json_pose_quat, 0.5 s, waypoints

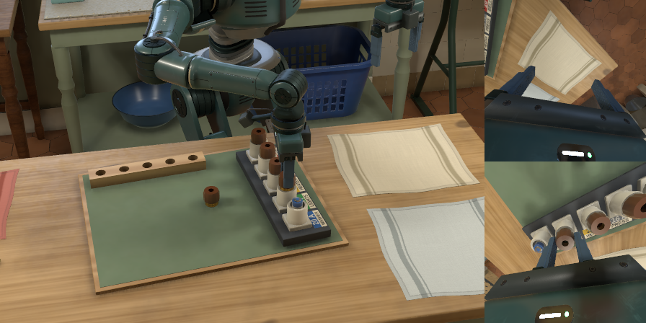R 549 -297 931, 0 0 -100, -85 53 0, 34. L 475 75 1072, 0 0 -100, 0 100 0, 110. Base. Camera 1544 -1116 1849, -67 48 -56, 59 81 -2
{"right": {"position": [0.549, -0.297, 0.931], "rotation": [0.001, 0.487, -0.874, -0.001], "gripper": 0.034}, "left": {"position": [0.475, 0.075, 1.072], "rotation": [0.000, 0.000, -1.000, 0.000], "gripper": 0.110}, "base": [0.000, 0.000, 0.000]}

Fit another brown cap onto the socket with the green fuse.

{"right": {"position": [0.549, -0.298, 0.929], "rotation": [0.000, 0.635, -0.773, 0.001], "gripper": 0.049}}
